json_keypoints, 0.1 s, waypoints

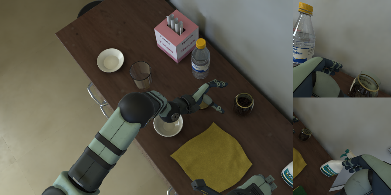R 448 -34 326, 0 0 -100, 100 0 0, 81, tips 13 -10 103, 18 89 104, 3 90 105, -11 90 102. L 643 253 89, 63 -66 -42, -72 -69 0, 81, tips 13 10 103, 18 -89 104, 3 -90 105, -11 -90 102. Camera 274 -55 1196, 14 39 -91, 80 -59 -13
{"right": {"points": [447.7, -33.5, 445.9, 397.2, -33.6, 326.0, 497.8, -33.7, 325.8], "thumb": [12.5, -10.3, 103.3], "index": [17.8, 89.0, 104.3], "middle": [3.3, 89.6, 105.3], "ring": [-10.6, 89.9, 102.2]}, "left": {"points": [568.3, 331.7, 140.1, 606.9, 218.4, 89.0, 679.8, 287.8, 89.4], "thumb": [12.6, 10.3, 103.3], "index": [17.7, -89.0, 104.3], "middle": [3.4, -89.5, 105.3], "ring": [-10.5, -90.1, 102.1]}}

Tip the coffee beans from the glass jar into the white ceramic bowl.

{"right": {"points": [447.9, -33.6, 446.1, 397.5, -33.7, 326.1, 498.1, -33.7, 326.0]}, "left": {"points": [589.1, 311.9, 125.3, 627.5, 198.7, 74.1, 700.5, 268.0, 74.5]}}
